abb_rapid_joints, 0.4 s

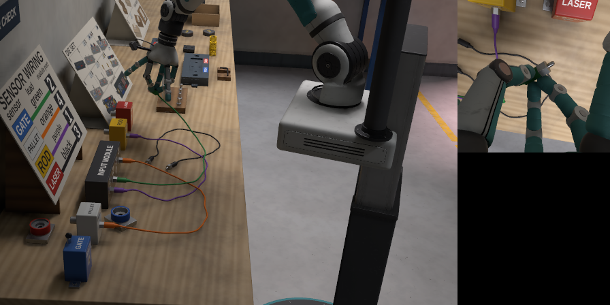R joints 21 39 94 19 43 84, 644 -160 168, 17 17 -97, -45 -86 -23, 8, tips 0 -11 146, 107 -35 134, 7 10 146, -7 11 146, -105 -34 136. Torso joints 790. Base. Camera -67 1551 902, 23 -86 -46, -96 -29 7
MoveAbsJ [20.6,38.6,93.9,18.9,42.8,84.3], vmax, fine, tool0;
g_MoveTo 8.4;
Set_thumb [0.0,-11.2,145.5];
Set_index [106.8,-34.8,134.4];
Set_middle [6.7,10.5,146.1];
Set_ring [-7.2,10.8,145.9];
Set_little [-104.7,-34.1,136.4];
Set_torso [789.6];
Set_base [0.0,0.0,0.0];

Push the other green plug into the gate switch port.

MoveAbsJ [12.5,29.6,107.9,24.1,35.5,80.7], vmax, fine, tool0;
g_MoveTo 0.0;
Set_thumb [0.0,1.0,138.3];
Set_index [101.8,-33.5,138.2];
Set_middle [-0.3,-1.5,137.1];
Set_ring [0.1,-1.1,137.7];
Set_little [-105.7,-34.1,135.4];
